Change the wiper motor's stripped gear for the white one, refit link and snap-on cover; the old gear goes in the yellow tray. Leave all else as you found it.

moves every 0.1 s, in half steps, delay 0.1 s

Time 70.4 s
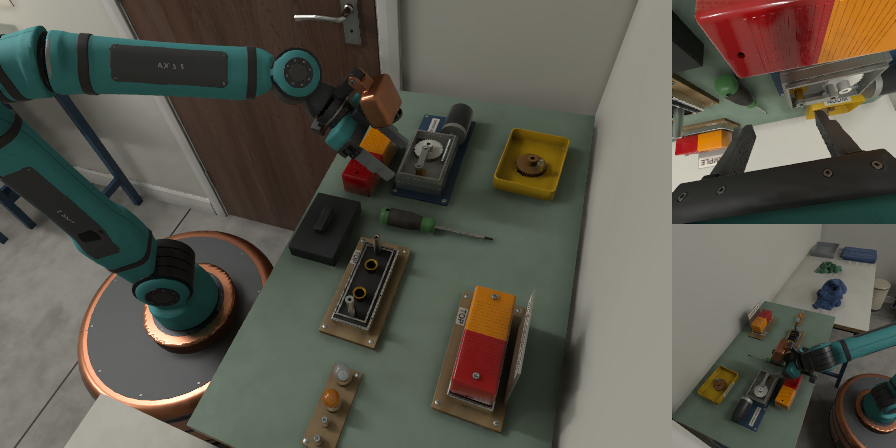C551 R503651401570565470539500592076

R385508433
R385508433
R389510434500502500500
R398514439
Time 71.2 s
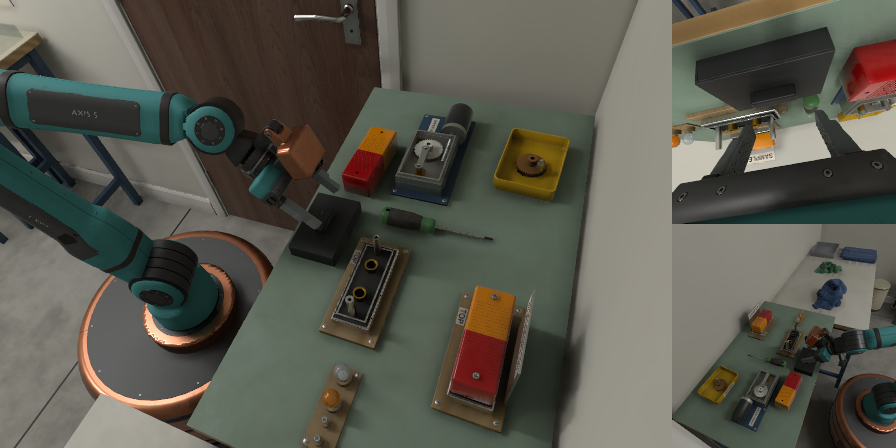C551 R472655382570565470540500592076

hold
hold
hold
hold
hold
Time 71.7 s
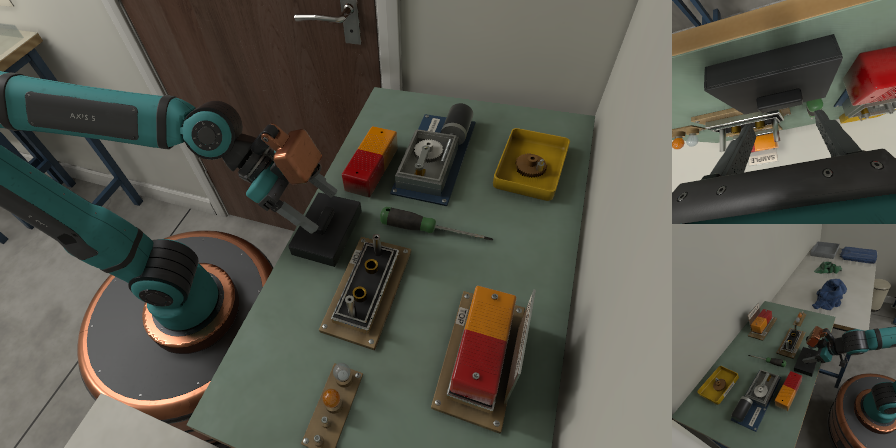C551 R471656381569565470540500592076

hold
R499498503
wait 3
R500516500
R500534500
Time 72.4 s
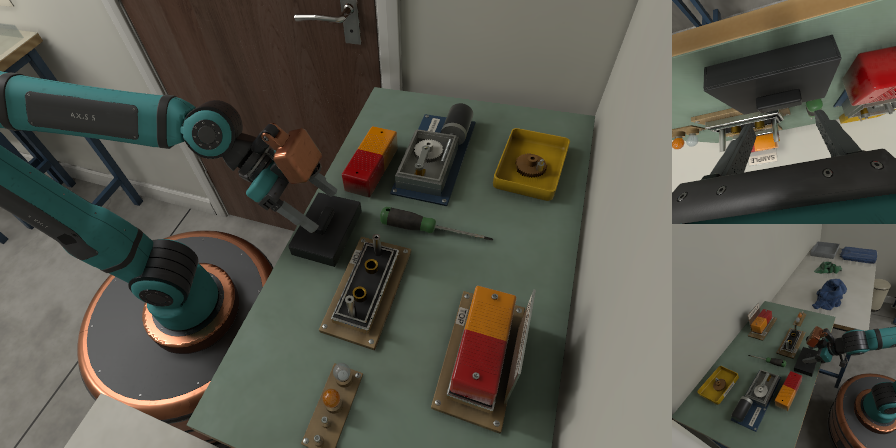C551 R471656382569565470540500592076

R500542500
R498536501
R498520501
hold
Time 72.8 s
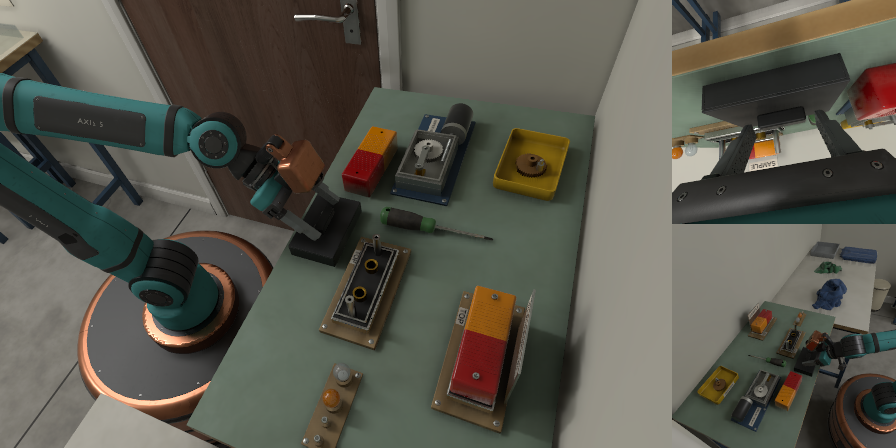C551 R471663382569565470540500592076

hold
hold
R498498501500500500460
R500498500500500500460
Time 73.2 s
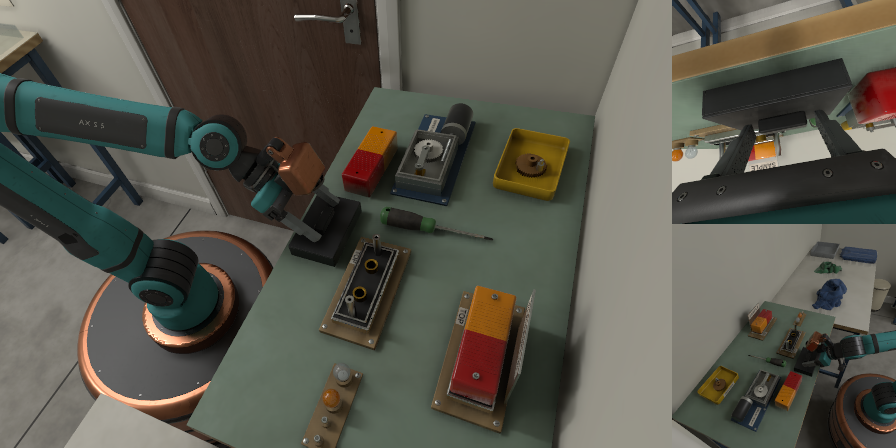C551 R471664382569565470540500592074

R500498500500500500460
R500498500500500500490
R498486501500500500490
R498464501500500500490
R504434505
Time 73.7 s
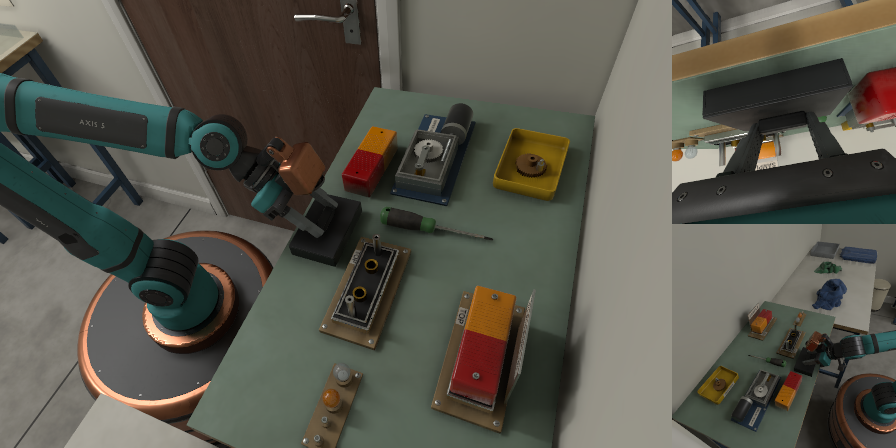C551 R471663382569565470540500592055

R513406510
R531392521
R553392536
R576412550
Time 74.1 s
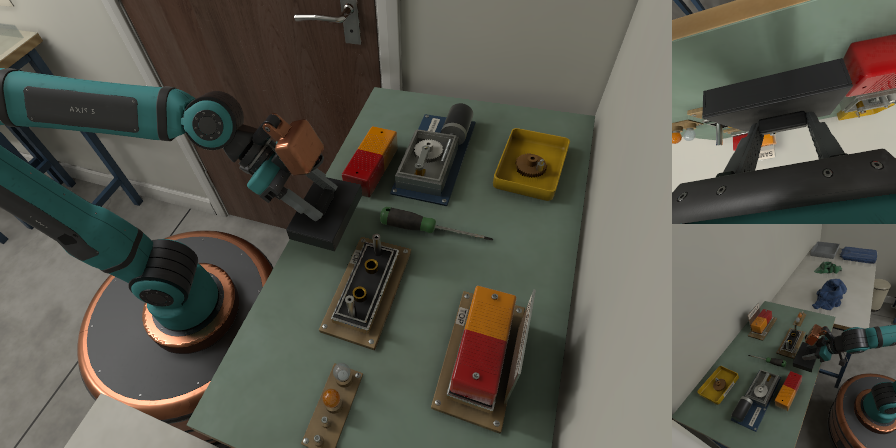C551 R473650383569566470540500592055

R594438561
R607466569
R611488574
R612504575
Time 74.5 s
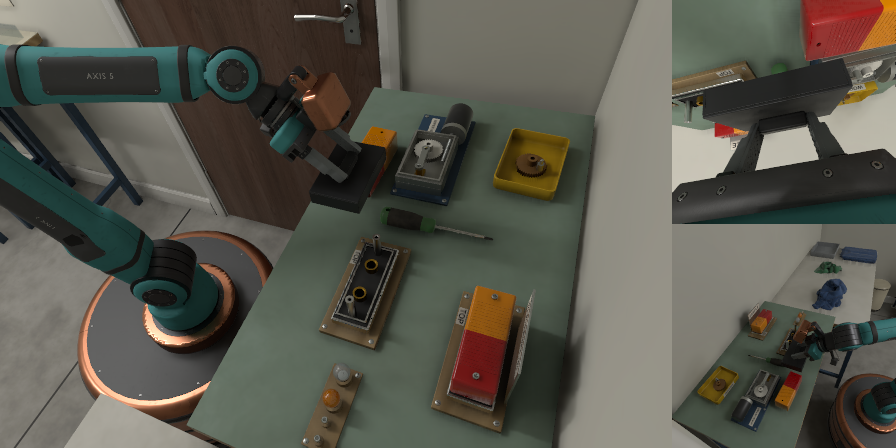C551 R487638392569566469540500591055

R612512575
R609516574
R606518573
R597524567
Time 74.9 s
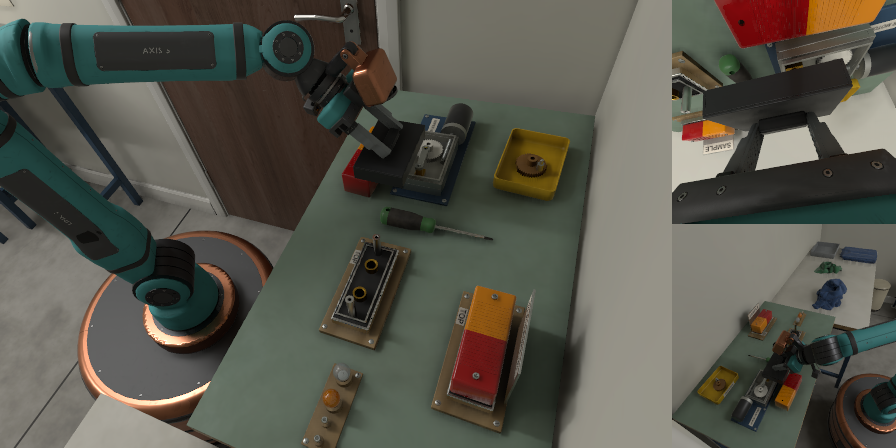C551 R509640406569566469540500591055

R581532556
R556538539
R531544521
R510536509
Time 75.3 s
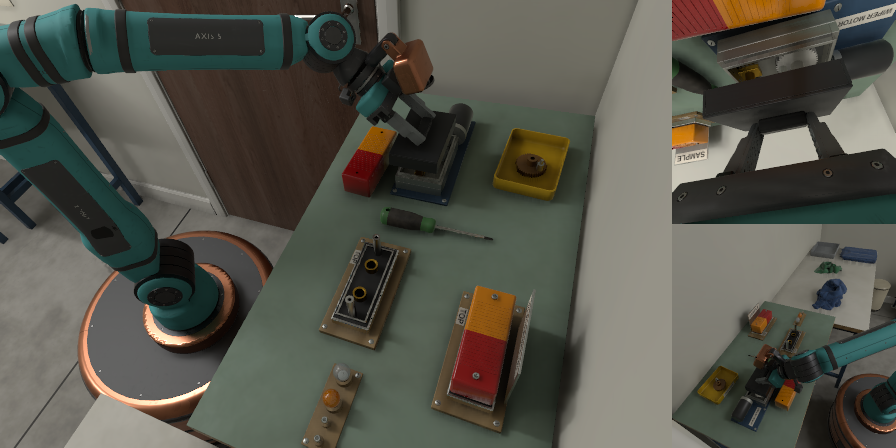C551 R521645415569566469540500591055

R500524500
hold
hold
hold
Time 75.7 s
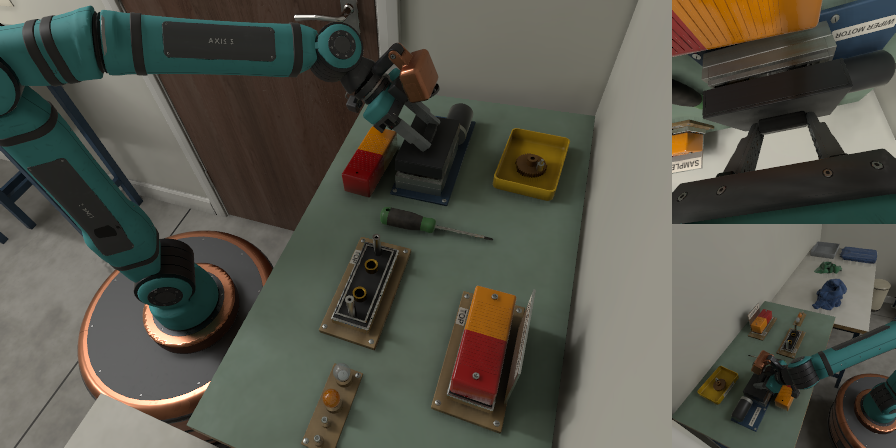C551 R523650416569566470540500592055

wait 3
R497496499
hold
hold
R497506499
R497514499499498498500
R499524498
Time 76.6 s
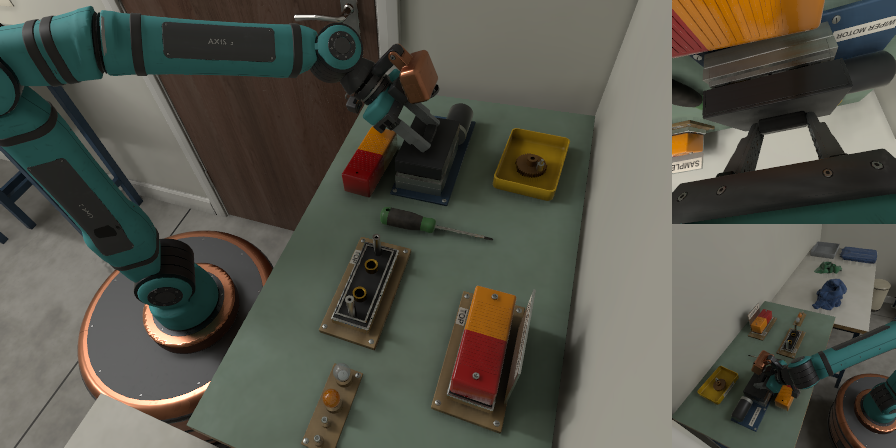C551 R523651416569566470540500592055

R501526497
R505526496
R507530495
R507532495
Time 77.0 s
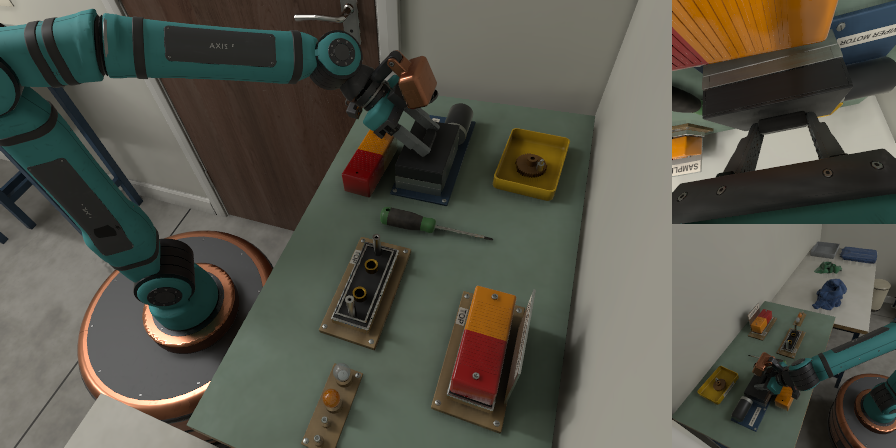C551 R523653415570564470539500592055

hold
R506520498
R502510499
R499502498
R497494499
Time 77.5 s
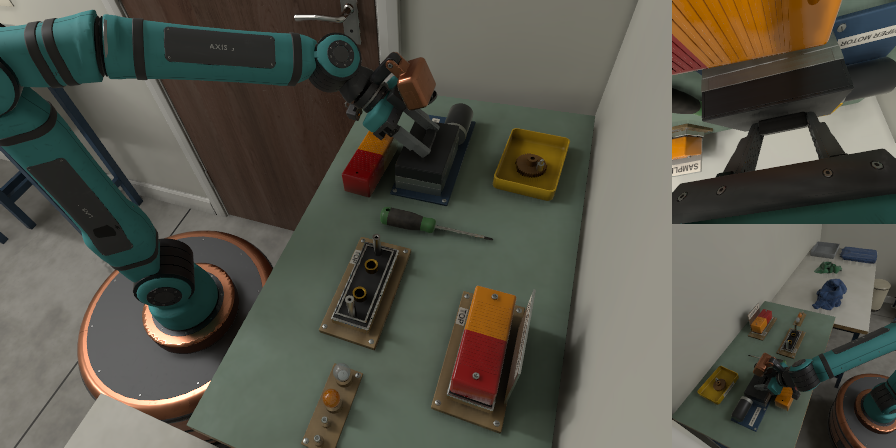C551 R523654415571564470539499592055

R497492499
hold
hold
R497492499498500501511
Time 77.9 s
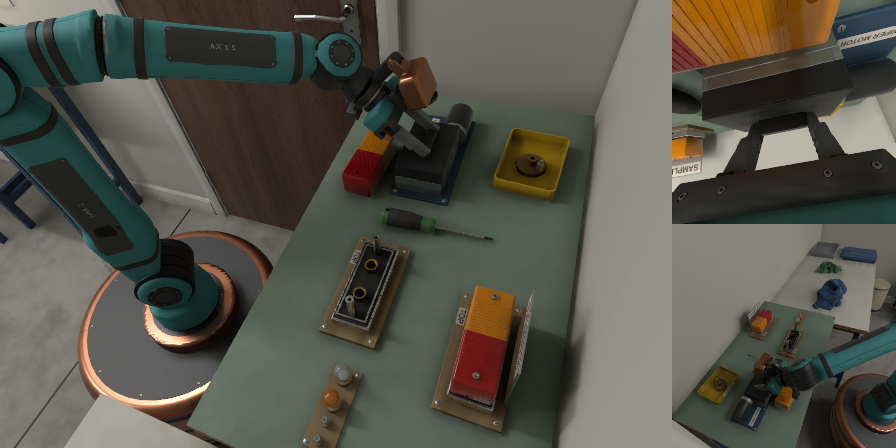C551 R523654415570565470539500592055

hold
hold
hold
R498496501
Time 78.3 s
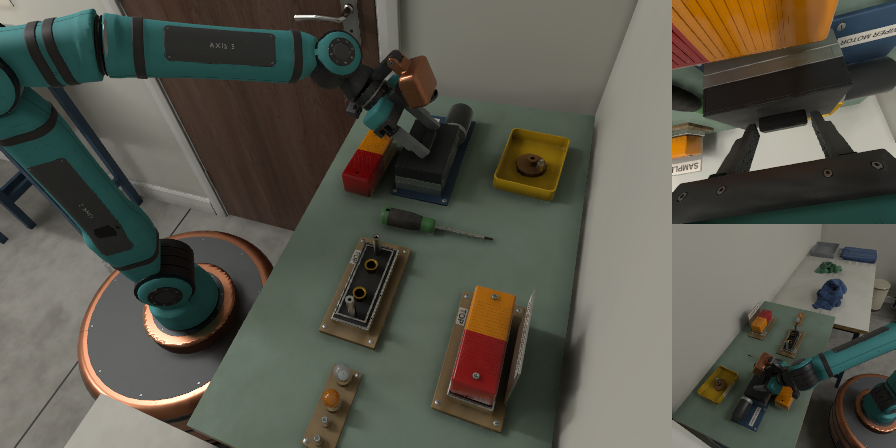C551 R523653415570565470539500592066

R497480499
R496460500
R490434502
R481416506
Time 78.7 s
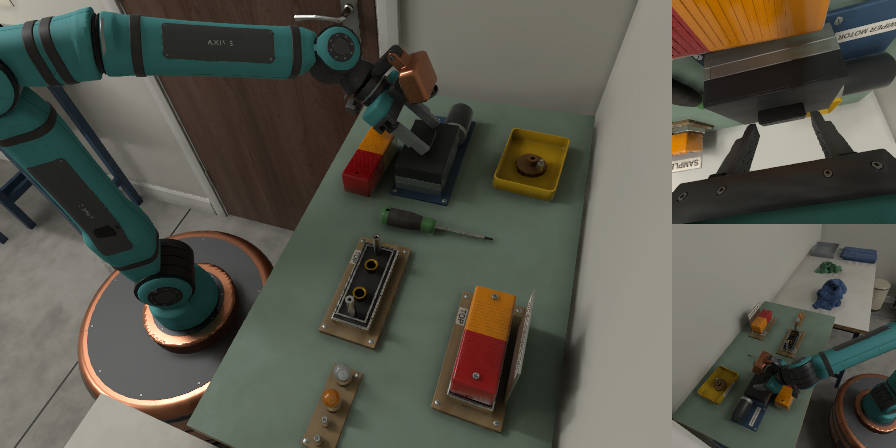C551 R522650415570565470539501592066

R463410516
R447410523
R433420526
R431428527
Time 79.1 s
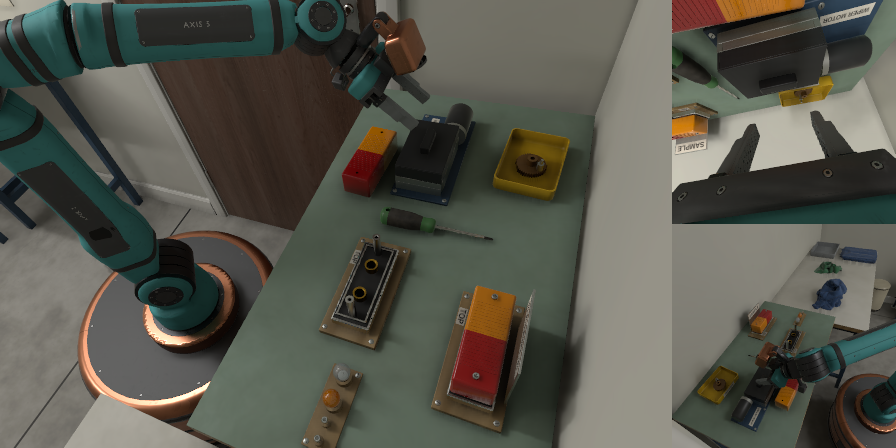C551 R516635418570565470539501592066

R442444522
R456458519
R474476511
R487488505
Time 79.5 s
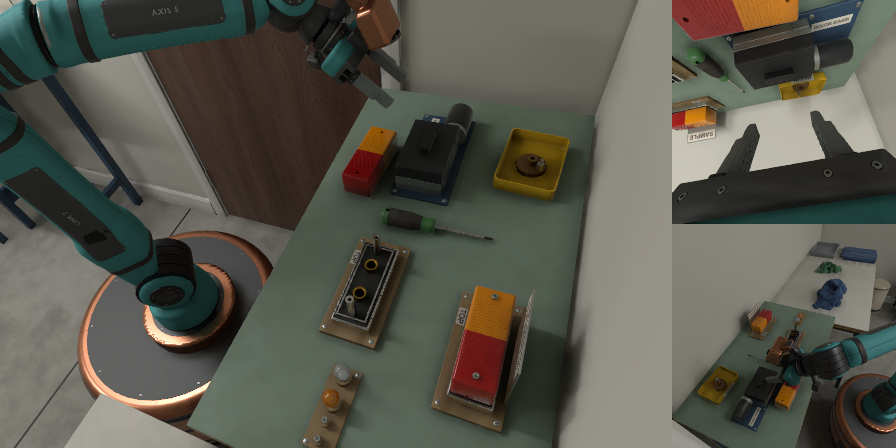C551 R507626422570565470539501592066

hold
hold
hold
hold
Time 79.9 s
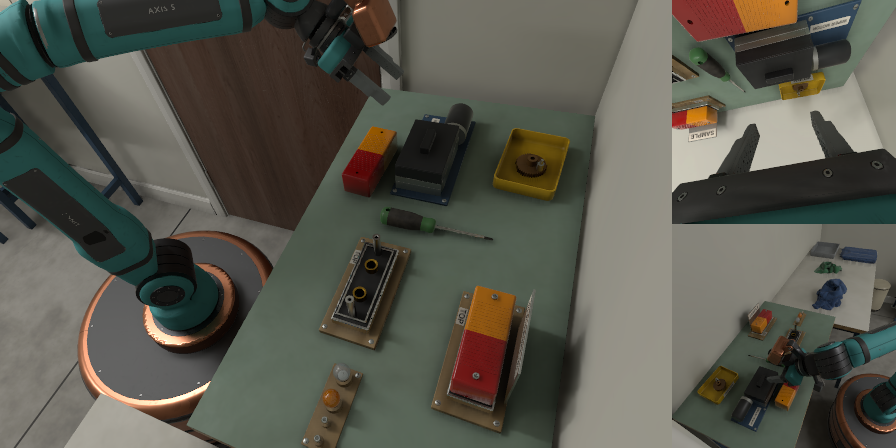C551 R507626422570565470539501592066

hold
hold
hold
hold
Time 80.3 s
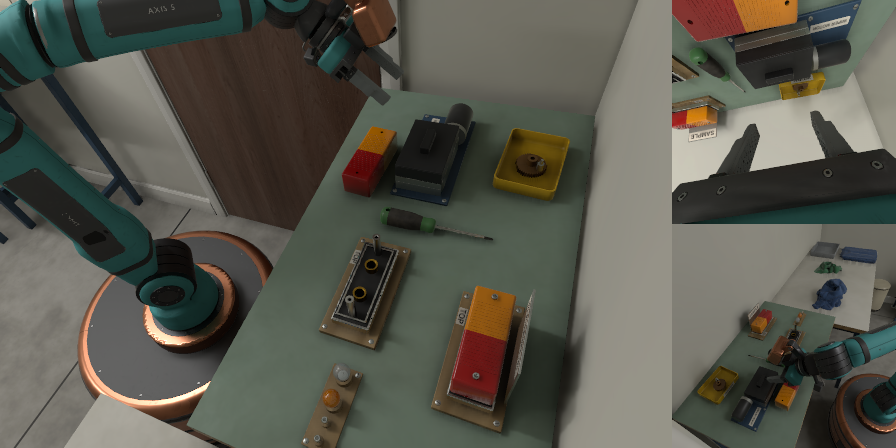C551 R507626422570565470539501592066

done
